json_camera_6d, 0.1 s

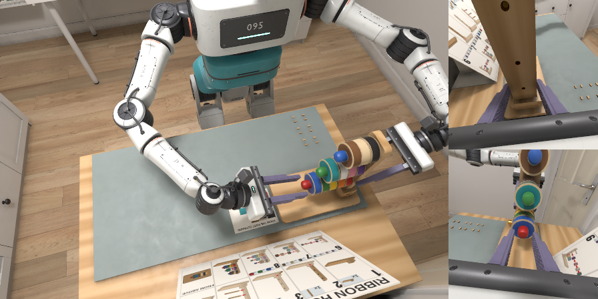R 204 102 722, 92 -6 39, 25 85 -47, 40. L 367 62 738, -79 46 41, -25 -85 47, 60. Base. Camera 799, -1 -48 -88
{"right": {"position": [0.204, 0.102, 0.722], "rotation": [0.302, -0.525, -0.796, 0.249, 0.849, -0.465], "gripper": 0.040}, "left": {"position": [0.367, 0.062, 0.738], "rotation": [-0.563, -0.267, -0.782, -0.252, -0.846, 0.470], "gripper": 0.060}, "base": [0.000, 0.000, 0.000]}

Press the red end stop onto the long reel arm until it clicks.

{"right": {"position": [0.166, 0.107, 0.712], "rotation": [0.304, -0.525, -0.795, 0.251, 0.849, -0.465], "gripper": 0.040}, "left": {"position": [0.367, 0.061, 0.737], "rotation": [-0.560, -0.269, -0.784, -0.253, -0.845, 0.471], "gripper": 0.074}, "base": [0.000, 0.000, 0.000]}
